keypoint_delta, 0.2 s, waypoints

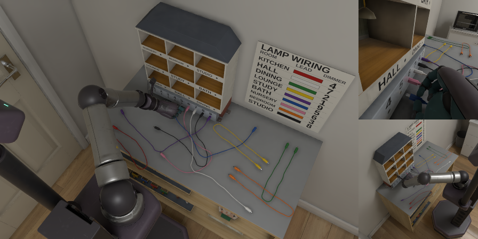R -65 1307 864, 40 85 35, 85 -21 -47, 1, tips 17 34 106, 19 57 108, 7 45 62, -10 44 55, -22 42 50. Base. Camera 1327, -4 85 52, 100 5 0

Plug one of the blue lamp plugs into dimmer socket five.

R508500508501499499493501504t501508495i501492495m500500500r500500500l500500500 B500500500
